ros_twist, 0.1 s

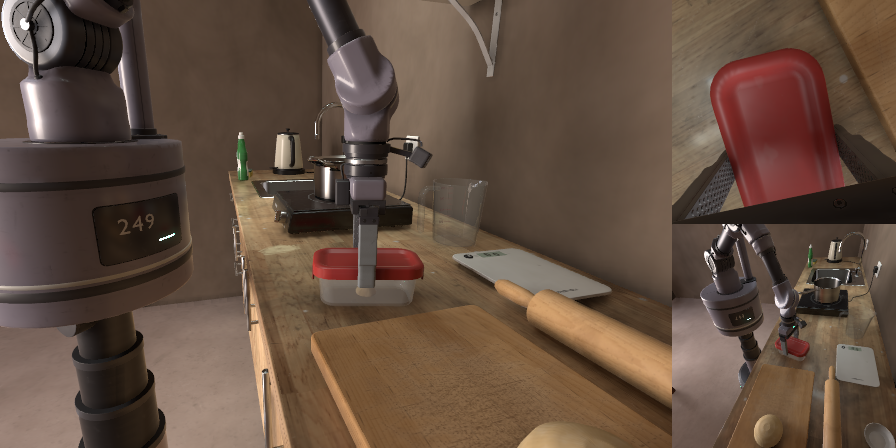R 483 142 965, 1 0 -100, 48 -87 0, 97. Camera 695 -360 1181, -45 86 -26, 88 47 1

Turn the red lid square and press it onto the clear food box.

twist: {linear: {x: 0.000, y: 0.000, z: 0.000}, angular: {x: 0.00, y: 0.00, z: 0.00}}
gripper: {position: 0.110}
